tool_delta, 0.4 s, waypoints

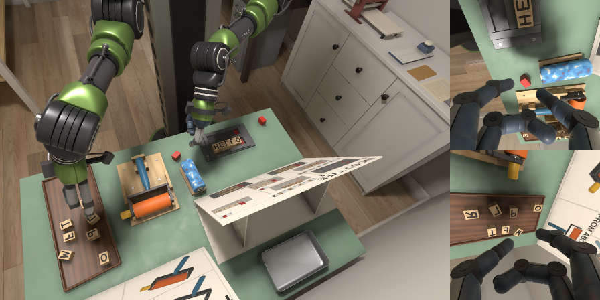R -267 571 176, -2 86 -51, 64 -38 -67, 8, tips 0 -24 145, 12 23 147, -12 -22 98. L -30 602 415, -24 97 -7, 18 -3 -98, 8, tips 0 24 146, 12 -23 147, -12 21 97. Base. Camera 719, 10 85 52, 99 -12 0

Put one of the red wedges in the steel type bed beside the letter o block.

R498501501500499500500t500500500i500500500m500500500 L460504573528504550499t500501500i500500500m500500500 B500500500
